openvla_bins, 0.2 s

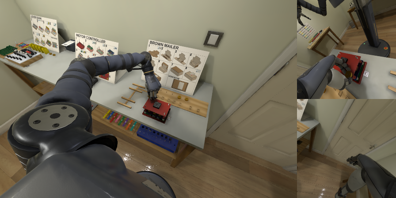R 545 275 151, 0 64 77, 62 -60 50, 96, tips 15 -12 123, 21 106 124, 4 106 125, -13 107 122, -28 104 102. L 13 -17 699, -1 66 75, -45 -68 58, 16, tips 15 -32 124, 24 -64 125, 6 -62 125, -10 -43 56, -22 -42 51. Base. Head 38 50. Camera 623, 0 -64 -77

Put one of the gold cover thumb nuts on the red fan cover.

128 128 128 128 128 128 255 128 128 128 128 128 128 128 128 128 128 128 128 128 128 128 128 128 128 127 178 189 4 128 128 128 128 128 128 128 128 128 128 128 128 128 128 128 128 128 128 128 128
